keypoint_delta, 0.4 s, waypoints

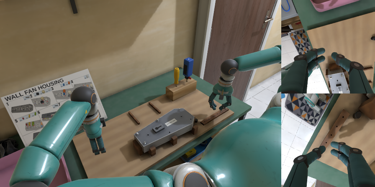R 356 657 712, -3 100 1, -92 -3 39, 12, tips 0 -15 145, 12 15 146, -12 14 146. L -197 561 427, 0 100 0, -25 0 97, 16, tips 0 17 146, 12 -16 147, -12 -15 146. Base. Camera 736, -5 60 80, 100 7 0

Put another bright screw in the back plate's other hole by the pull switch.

R534518519505499500496499503t500500500i500500500m500500500 L500500500498500504501500496t500500500i500500500m500499500 B500500500
